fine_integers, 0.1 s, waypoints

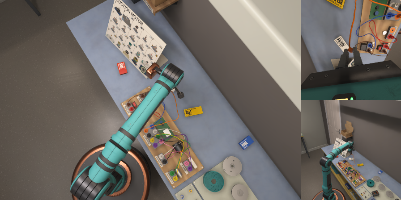R 694 -10 199, 2 2 -100, -99 12 -1, 15. Base. Camera 387 -119 1268, 19 14 -97, 56 -83 -1
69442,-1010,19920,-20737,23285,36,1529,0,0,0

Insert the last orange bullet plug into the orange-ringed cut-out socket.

54362,1572,19184,-29778,12941,-6903,0,-14,-36,-1
